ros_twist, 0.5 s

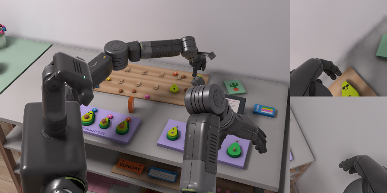R 519 -176 328, 0 0 -100, 100 0 0, 96, tips 15 -12 123, 21 106 124, 4 106 125, -13 107 122, -28 104 102. L 674 531 54, 0 0 -100, -66 -75 0, 69, tips 15 -5 125, 24 -88 126, 7 -89 125, -10 -40 66, -21 -39 60. Base. Camera 173 -760 1034, 14 76 -63, 98 -21 -3

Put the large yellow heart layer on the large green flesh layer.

right_twist: {linear: {x: 0.000, y: 0.000, z: 0.000}, angular: {x: 0.00, y: 0.00, z: 0.00}}
right_gripper: {position: 0.096}
right_thumb: {thumb_x: 0.000, thumb_y: 0.000, thumb_z: 0.000}
right_index: {index_x: 0.000, index_y: 0.000, index_z: 0.000}
right_middle: {middle_x: 0.000, middle_y: 0.000, middle_z: 0.000}
right_ring: {ring_x: 0.000, ring_y: 0.000, ring_z: 0.000}
right_little: {little_x: 0.000, little_y: 0.000, little_z: 0.000}
left_twist: {linear: {x: -0.004, y: -0.001, z: -0.049}, angular: {x: 0.00, y: 0.00, z: 0.00}}
left_gripper: {position: 0.069}
left_thumb: {thumb_x: 0.000, thumb_y: 0.000, thumb_z: 0.000}
left_index: {index_x: 0.000, index_y: 0.000, index_z: 0.000}
left_middle: {middle_x: 0.000, middle_y: 0.000, middle_z: 0.000}
left_ring: {ring_x: 0.000, ring_y: 0.000, ring_z: 0.000}
left_little: {little_x: 0.000, little_y: 0.000, little_z: 0.000}
cmd_vel: {linear: {x: 0.000, y: 0.000}, angular: {z: 0.000}}
